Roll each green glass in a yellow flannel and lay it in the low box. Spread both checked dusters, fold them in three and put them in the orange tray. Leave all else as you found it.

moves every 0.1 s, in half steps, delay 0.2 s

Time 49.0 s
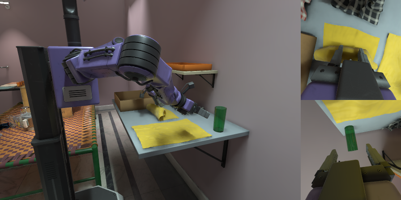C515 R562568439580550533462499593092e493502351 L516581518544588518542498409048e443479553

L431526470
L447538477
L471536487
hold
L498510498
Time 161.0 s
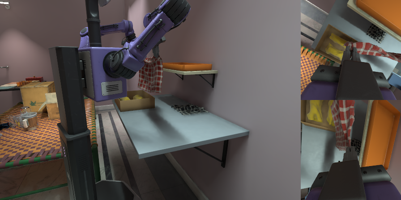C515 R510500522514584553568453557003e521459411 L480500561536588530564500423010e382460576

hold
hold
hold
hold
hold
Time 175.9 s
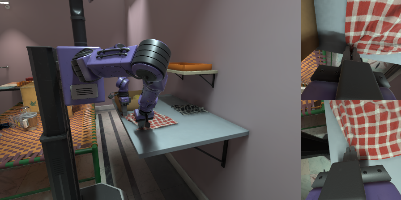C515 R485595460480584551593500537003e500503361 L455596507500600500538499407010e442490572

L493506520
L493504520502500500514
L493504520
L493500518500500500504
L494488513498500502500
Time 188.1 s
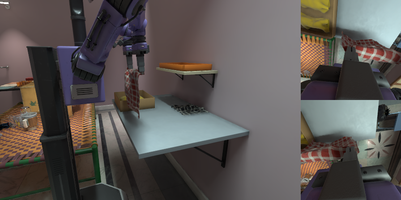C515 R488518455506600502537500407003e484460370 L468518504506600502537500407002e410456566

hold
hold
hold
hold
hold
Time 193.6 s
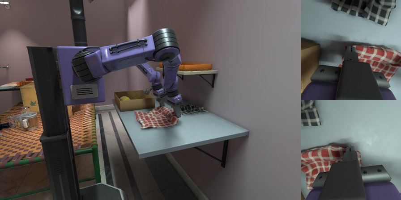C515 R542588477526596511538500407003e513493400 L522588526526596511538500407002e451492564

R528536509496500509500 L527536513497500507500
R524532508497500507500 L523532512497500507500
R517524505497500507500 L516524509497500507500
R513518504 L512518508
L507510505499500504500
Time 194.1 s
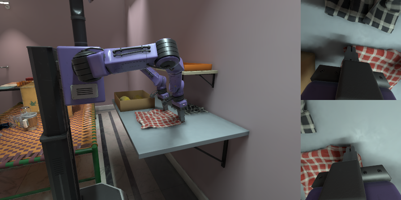C515 R548595479520598508537500407003e514499406 L528595528521597508537500407002e454499561

hold
hold
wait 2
R500502498 L498502502
R500504498500500500510 L498504502500500500511
R503506493 L497506507
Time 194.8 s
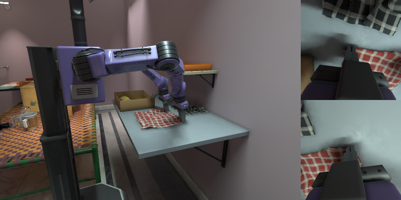C515 R549596480519598508538500407003e514500407 L529596529519598508537500407002e455500560

R504504489500500500510 L496504511500500500516
R506502487 L494504513
R506502487498500500510e500504488 L495504515500500500510
R506502487e500504490 L495504515
R506502487500500500510e501508484 L493504518500500500510
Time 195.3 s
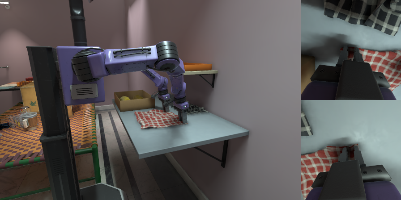C515 R549597478519598508538500407032e514501405 L528597530519598508537500407032e454500561

R506500487e499500486 L493504518
R506500487e500498488 L495504515
Re501502494 L496504511
L496502509
R502492498 L497496505
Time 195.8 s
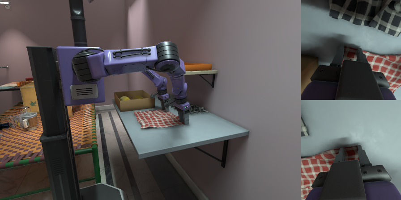C515 R550597475519598508538500407043e514501403 L527597533520598508537500407042e453500563

R499482496 L494484503500500500497e493492507
R494462491498500502500 L488466502500500502500e486484513
R483446485497500505497 L478446500499500504500
R462432472496500509500 L454434494498500509500
R442430460496500511500 L431428488494500511500
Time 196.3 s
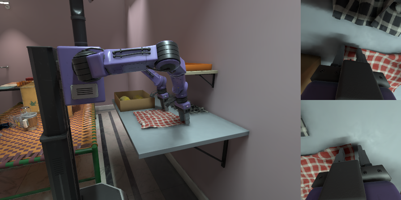C515 R550594474519598508538500407043e514499400 L526594534519598508537500407039e451498565

R424438453495500515500 L413436481495500515500e455452531
R416450451493500518500 L404448477493500518500e456460528
R408462452491500520500e483472450 L399462472493500520500e460468526
R408472452491500520500e483478454 L401472470491500520500e461472521
R415482457491500518500e485484462 L409482472493500518500e469480518
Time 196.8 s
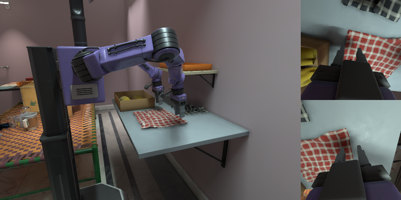C515 R538581466511599505537500407040e510489390 L511581531511599504537500407039e442488571

R428488464493500516500e489488472 L426488475495500515500e476486513
R453494478 L452496484
L476500492
hold
hold
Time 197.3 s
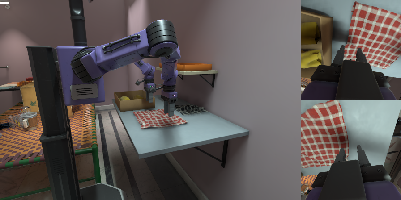C515 R523578459501600500538500407040e508487384 L496578526501600500537500407039e437485573

hold
hold
R478502500500504500500 L483502495
R454506502500506500500 L465504488500502500500
R420510505500510500500 L441510480500504500500
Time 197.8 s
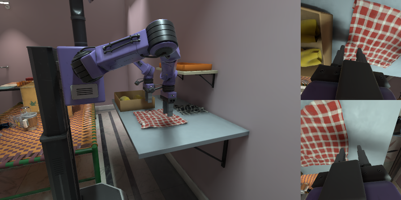C515 R523578459500600500538500407040e508487384 L496578526500600500537500407039e437485574

R397514505500514500497e498486513 L426514475500508500497e478496514
R389518504500516500500e501488518 L420520472500508500500e480500514
R391524506500518500500e503492526 L422522474500508502500e484504515
R401528506500518500500e507492535 L428526475498508502500
R412530508500518500500e508494543 L437530477498508502500
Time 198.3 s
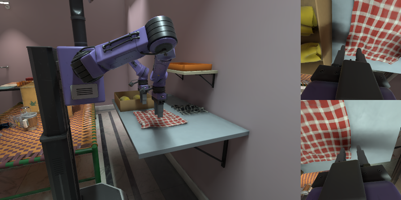C515 R506580460500600500530500404037e508484387 L483580522501600501534500406036e434484576

R420534509500516502500 L441534478498508500500
R428536507500516502500 L448536481500506500500
R444534506500514502500 L458532483500504500500
R460528503500512500500 L472528489
R478516504 L484518493500502500500
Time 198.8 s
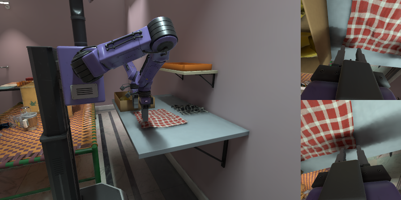C515 R488587461500600499518500402037e510484397 L471587517500600500529500404036e434486577

R488508502
hold
hold
hold
hold
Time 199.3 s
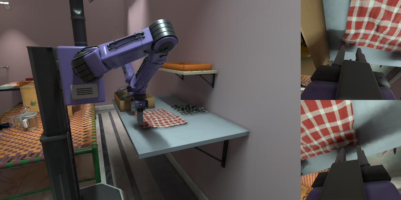C515 R484590462500600499514499401037e510484400 L468590516500600500528500404036e435487576

R506518501500508500500 L505518503
R513536504500514500500e510526508 L509536506
R513546504500514500500 L510546508
R511540504 L509540506
R504528501 L505528503
R502518500 L502516500
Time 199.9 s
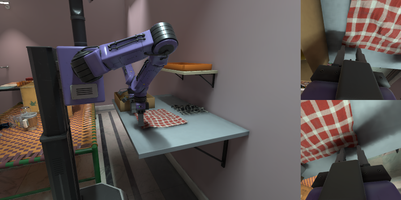C515 R486594462500600499508499400037e511487401 L469594517500600500528500404036e436489576

R499518496
R502506500500500500494 L502504500500500500495
R500502502 L502504498
R499502506500500500490 L501502496500500500490
R499502508500500500490 L503502493
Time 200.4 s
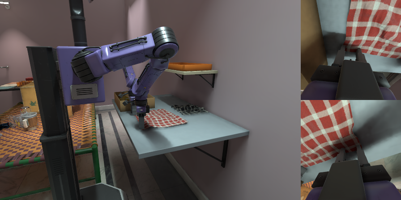C515 R486598462500600500507500400037e512489403 L470598517500600500528500404035e438491575

R500502510500500500490 L502502491500500500491
R500502510500500500490 L502502491e507508495
R500502510500500500490 L502502491500500500495
R500502510500500500490 L502502491
R500502510500500500491 L502502491500500500496
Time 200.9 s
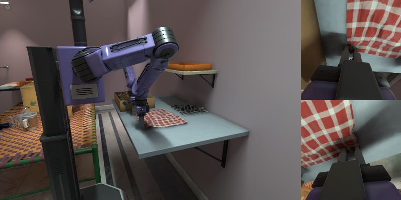C515 R486598464500600500507500400017e512489404 L470598516500600500527500404011e439492575

R500502510 L504502491
R500502510500500502495 L502502491500500502495
L502502491
R501502506
R501502504500500500500
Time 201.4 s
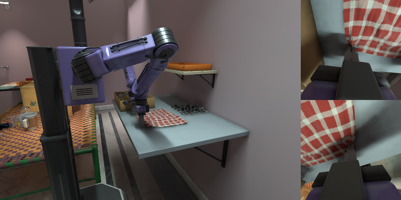C515 R486598466500600500507500400000e512490406 L471598514500600500528500404002e441492573

hold
hold
hold
hold
R501502494500500500512
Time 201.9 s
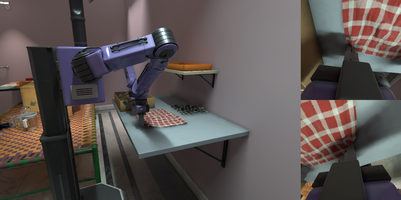C515 R486598466500600500507500400000e512490407 L471598513500600501528501404002e441492573

R502502487500500500522
R501502484
R501502484500500500510
R501502484
R501502484500500500509
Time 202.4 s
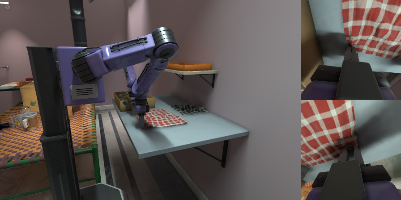C515 R486598464500600500507500400032e512489405 L471598513500600500528500404002e441492573

R501502484e502506479
R501502486e503506481
Re502506487
R501500494
R502492498
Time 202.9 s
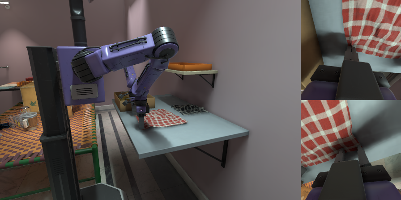C515 R486598462500600500507500400040e512490402 L471598513500600500528501404002e441492573

R502482498
R502472500
R502468502
R502476502
R502486502
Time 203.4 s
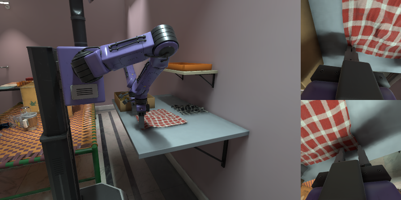C515 R487594461500600500507500400041e511487400 L471598513500600501528501404002e441492573

hold
hold
R500500500
hold
R500506500500492500500
R502514500500476500500
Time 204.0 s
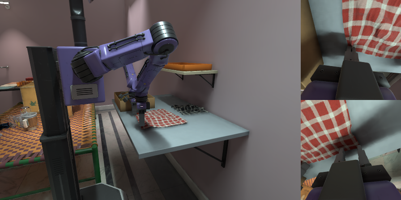C515 R487592461500600500507500400041e510486400 L471598513500600501528501404002e441492573

R504522499500470500500
R504528499e509526502
R502526500
R500520500
R500512502
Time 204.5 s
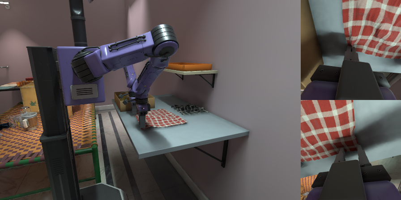C515 R487596461500600500520500402041e512489400 L471598513500600500528501404002e441492573

R500506500
R500502502500500500492
R499502504
R499502508500500502490
R498502511500500500494
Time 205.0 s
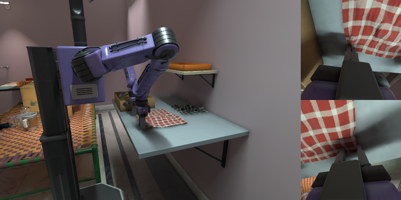C515 R487598462500600500521500402033e512490401 L471598513500600501528501404002e441492573

R498502511500500500490
R498502511
R498502511500500500493
R498502511
R498502511500500500495
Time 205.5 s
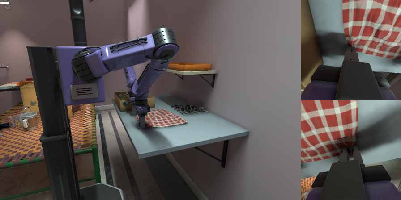C515 R487598464500600500521500402012e512490403 L471598513500600501528501404002e441492573

R498502511
R500502510500500500495
R499502508
hold
hold
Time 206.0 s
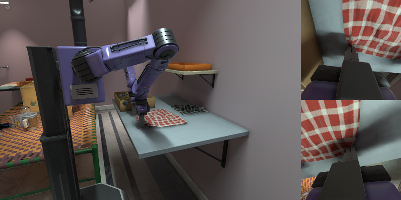C515 R486598466500600500521500402003e512490405 L471598513500600501528501404002e441492573

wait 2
R500492500498498502500 L500492498498500502500
R500480500499498504500 L500480498
R500458498498496509500e495484472 L500460498497498507500
R501438494498494511500e491476461 L499440496498496511500
R502420491495492517500e489472449 L501420494495496517500e477466506
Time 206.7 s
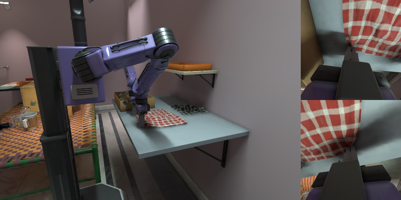C515 R486595466499600500522500402003e512489404 L471595513499600500528500404002e440490573

R504408489494492523500e486470446 L502406489494496523500e478464504
R510396488491492528500e484472444 L504394487491496526500e478464500
R512386486491492530500e482472446 L503386485489496530500e482462493
R512380486489490530500e479472455 L503380485489496530500e486458490
R509378484491490530500e479470463 L503378483489496530500e489458486
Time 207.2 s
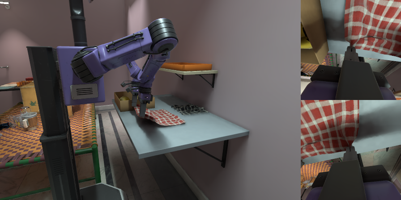C515 R488576464484599495527500404003e509483393 L471576511484599495531500405002e436483574

R503378483491492528500e478466471 L499378484491496528500e487456484
R497378482492492524500e475462476 L493378483492496524500e485456483
R488378482492494522500e474460480 L484378481494496521500e481454483
R482380479491494520500e472458483 L478380478493496520500e479454484
R478384478491494520500e471460485 L473382476493496520500e476454482
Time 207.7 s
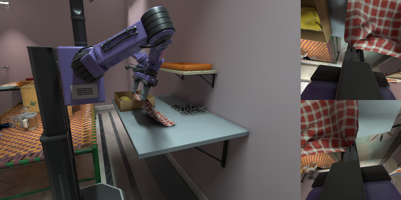C515 R488552461467594489532500405003e504476386 L471552508467594488534500406002e432474571

R476388478491494518500e472460489 L469388477493496520500e476458482
R476398480493494516500 L470398481495498517500
R474408482494496511500 L470408483496498513500
R473418485496496509500 L468418483498498509500
R471426485 L468426483497496507500
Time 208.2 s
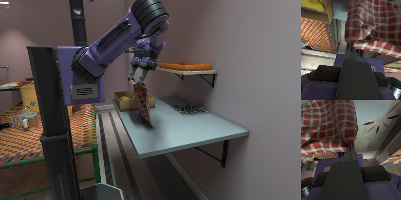C515 R484529456456588484536500407003e498468383 L465529504457589484535500407002e427465567

R473442487497498505500e480480491 L471442485e477480494
R478456490 L478458490499498504500e484488499
R487476494498498502500 L487476494
hold
L498496498
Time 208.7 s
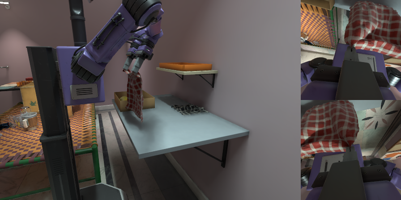C515 R479518454454587482537500407003e494464381 L460518501454587482537500407002e422461566

hold
hold
hold
hold
hold
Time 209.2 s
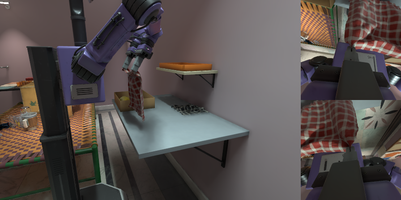C515 R478517454454587481537500407003e494464381 L459517501454587482537500407002e422460566

hold
hold
hold
hold
hold
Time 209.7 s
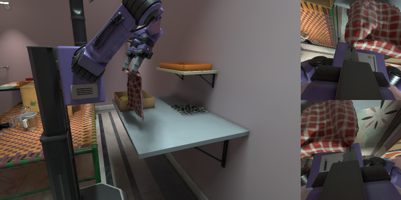C515 R479518454454587481537500407003e494464381 L459517501454587482537500407002e422460566

hold
hold
hold
hold
hold
hold
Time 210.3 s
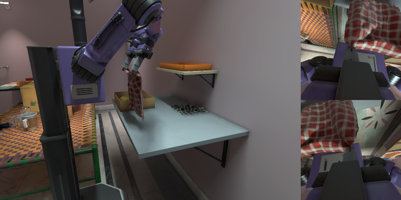C515 R479518454454587481537500407003e494464381 L459517501454587482537500407002e422460566

hold
hold
hold
R502508500 L502508502
R502518502 L502518502
R509532502 L509532504
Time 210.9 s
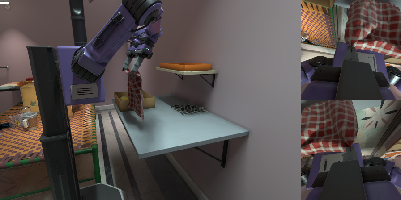C515 R479518454454587481538500407003e494464381 L460518501454587482537500407002e422460566

R513540506 L513540506
R524544510 L524544510
R533542514 L533542512500500498500
R544540518502500498500 L544540516e529522503
R550540519501500496500 L551540521501500496500e531524500
